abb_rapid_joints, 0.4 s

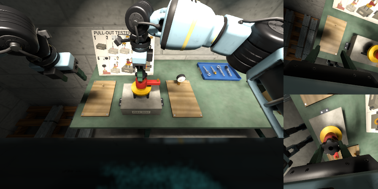R joints 113 10 -88 84 -82 94 -11, 474 5 234, 0 0 -100, 100 -9 0, 49. L joints 129 62 -102 127 -93 84 69, 430 277 252, 33 2 -94, 8 -100 0, 68. Torso joints 486. Base. Head 0 53. Camera 129 1 541, 60 0 -80, 0 -100 0
T_ROB_R: MoveAbsJ [113.0,10.2,-88.0,83.5,-82.4,94.3,-11.1], vmax, fine, tool0;
T_ROB_R: g_MoveTo 49.2;
T_ROB_L: MoveAbsJ [129.1,62.2,-102.1,126.7,-93.4,83.7,68.8], vmax, fine, tool0;
T_ROB_L: g_MoveTo 67.8;
Set_torso [486.5];
Set_base [0.0,0.0,0.0];
Set_head [0.0,53.0];

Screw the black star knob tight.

T_ROB_R: MoveAbsJ [114.5,11.1,-89.8,85.0,-81.3,92.5,39.1], vmax, fine, tool0;
T_ROB_R: g_MoveTo 39.4;
T_ROB_L: MoveAbsJ [129.2,62.1,-102.0,127.0,-93.4,83.9,69.0], vmax, fine, tool0;
Set_base [-0.1,0.0,0.0];
